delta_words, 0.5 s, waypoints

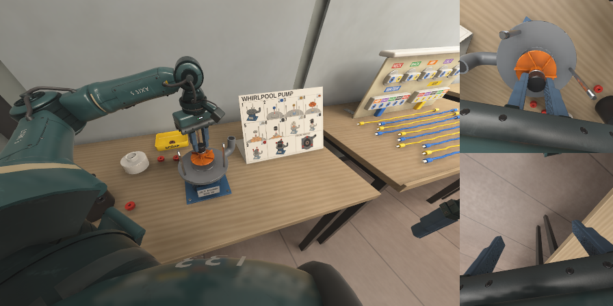R 414 302 93, 0 100 0, -88 0 48, 110. L -93 302 382, 0 100 0, -79 0 -61, 27. Base. Head 29 41. Camera 507, 0 66 75, 100 0 0

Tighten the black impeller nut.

R right 0 L left 1 away 1 cw 68 tipleft 1 close 13 B500500500
